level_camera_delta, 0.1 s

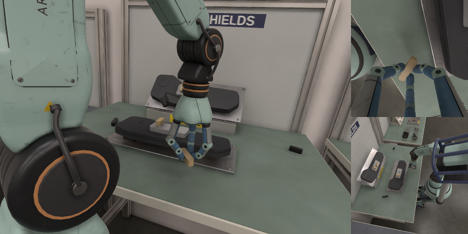R 52 241 443, 0 100 1, 94 -1 35, 17, tips 0 -19 146, 12 9 144, -12 9 144. Base. Camera 317, 2 32 95, 100 -8 0

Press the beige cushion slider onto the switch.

R500498500500500500485t500506498i498496499m501498500 B500500500
